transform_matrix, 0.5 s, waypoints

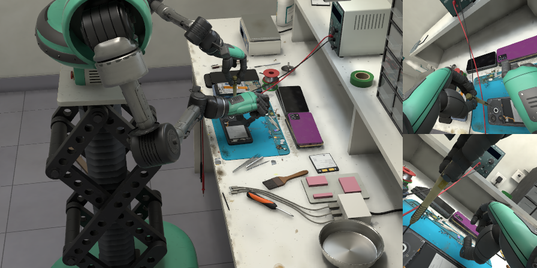R 429 51 816, 61 12 -79, 77 16 62, 16, tips 17 25 106, 17 68 107, 6 44 74, -10 41 66, -21 39 60. L 363 136 896, 5 3 -100, -90 -43 -6, 6, tips 15 -36 124, 23 -56 125, 7 -58 125, -10 -43 56, -22 -42 51. Base. Camera 75 -1509 1888, 9 81 -58, 99 -12 -1
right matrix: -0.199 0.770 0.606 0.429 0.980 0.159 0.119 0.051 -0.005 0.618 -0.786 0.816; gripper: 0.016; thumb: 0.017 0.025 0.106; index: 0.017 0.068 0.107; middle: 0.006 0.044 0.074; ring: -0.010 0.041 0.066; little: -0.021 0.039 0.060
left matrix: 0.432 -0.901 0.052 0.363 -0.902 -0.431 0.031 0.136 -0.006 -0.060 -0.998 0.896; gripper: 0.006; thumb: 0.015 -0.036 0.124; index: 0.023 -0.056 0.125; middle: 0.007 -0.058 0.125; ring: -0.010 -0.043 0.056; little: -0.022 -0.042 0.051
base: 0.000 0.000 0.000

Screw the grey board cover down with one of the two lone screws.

right thumb: 0.017 0.025 0.107; index: 0.017 0.068 0.108
left matrix: 0.535 -0.844 0.045 0.362 -0.845 -0.533 0.053 0.135 -0.020 -0.066 -0.998 0.895; gripper: 0.000; thumb: 0.016 -0.047 0.120; index: 0.022 -0.049 0.122; middle: 0.006 -0.052 0.123; ring: -0.010 -0.042 0.057; little: -0.021 -0.042 0.051
